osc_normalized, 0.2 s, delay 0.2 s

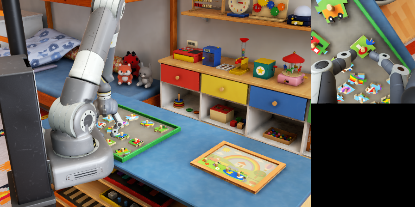R 271 400 61, 0 0 -100, -94 35 0, 27, tips 0 -26 176, 30 125 157, 0 24 178, -30 124 157. Base. Camera -130 -1078 845, 37 84 -39, 91 -40 -2

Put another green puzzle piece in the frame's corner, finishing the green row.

[-0.001, 0.000, -0.053, 0.000, 0.000, 0.000, 0.83, 0.000, 0.018, 0.000, 0.000, 0.000, 0.000, 0.000, -0.024, 0.000, 0.000, 0.000, 0.000, 0.000, 0.000, 0.000]
